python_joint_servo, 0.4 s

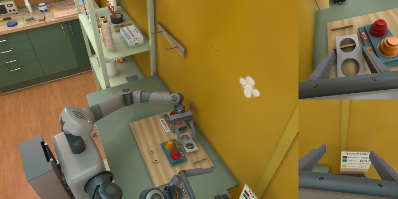R joints 65 113 -18 143 76 -67 -117, 421 -497 1230, 93 -22 -29, -25 -97 -5, 128. L joints 75 22 -68 81 -67 71 -54, 635 -72 892, -21 -75 -63, -96 27 0, 79. Torso joints 567. Base. Camera 27 -756 2064, 35 65 -68, 85 -52 -5
right.servo_j([1.138, 1.980, -0.315, 2.489, 1.320, -1.161, -2.039])
right.gripper.move(0.128)
left.servo_j([1.315, 0.383, -1.192, 1.411, -1.165, 1.236, -0.934])
left.gripper.move(0.079)
torso.move(0.567)
base.move(0.000, 0.000, 0.000)

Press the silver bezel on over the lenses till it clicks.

left.servo_j([1.311, 0.383, -1.194, 1.409, -1.168, 1.234, -0.938])
left.gripper.move(0.058)
